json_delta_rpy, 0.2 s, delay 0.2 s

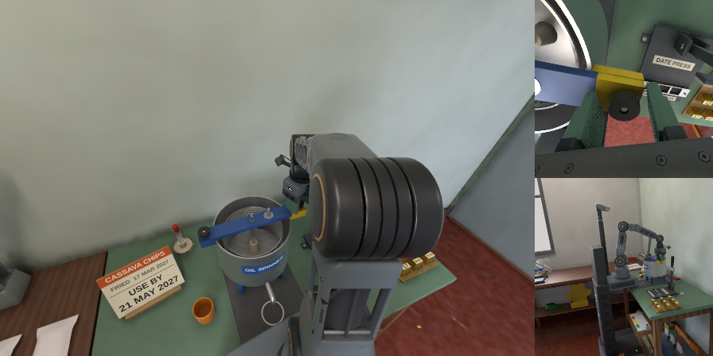R 385 -164 266, 0 0 -100, 30 -95 0, 47. Base. Head -27 40. Camera 16 128 749, 68 -35 -64, -45 -89 0

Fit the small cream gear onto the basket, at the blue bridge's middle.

{"arm": {"position": {"x": -0.3, "y": -0.5, "z": 12.6}, "rotation": {"roll": 0.1, "pitch": -0.3, "yaw": 0.0}, "grip": 0.47}}
